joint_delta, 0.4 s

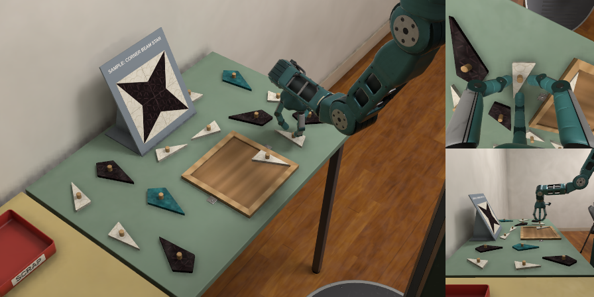R joints 38 17 70 -40 -83 -94, 355 -299 49, 0 0 -100, 49 87 0, 31, tips 0 -24 152, 21 12 152, -21 12 152. Torso joints 812. Base. Camera 134 1075 1290, 22 -68 -69, -95 -31 0

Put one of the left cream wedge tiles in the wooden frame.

R501501492497506504499t500500500i501500500m500500500
